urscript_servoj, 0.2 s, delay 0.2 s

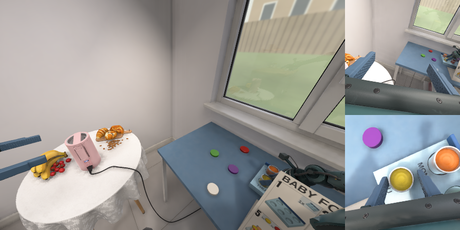R joints 61 95 -106 94 -65 19 -38, 350 -539 817, 47 13 -87, 24 -97 -1, 61. L joints 39 107 -57 118 14 37 -110, 417 322 1135, 62 -76 -19, -78 -63 -1, 110. Torso joints 436. Base. Camera 118 -17 1387, 84 -16 -52, -18 -98 0
servoj([1.0681, 1.6613, -1.8464, 1.6361, -1.1265, 0.3380, -0.6613]) # right
rq_move(114) # right
servoj([0.6881, 1.8718, -0.9932, 2.0581, 0.2434, 0.6402, -1.9216]) # left
rq_move(0) # left
set_torso([0.436])
set_base([0.000, 0.000, 0.0000])

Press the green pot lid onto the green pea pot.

servoj([1.0695, 1.6876, -1.7675, 1.6651, -1.2501, 0.4171, -0.5143]) # right
set_base([0.000, 0.000, 0.0001])
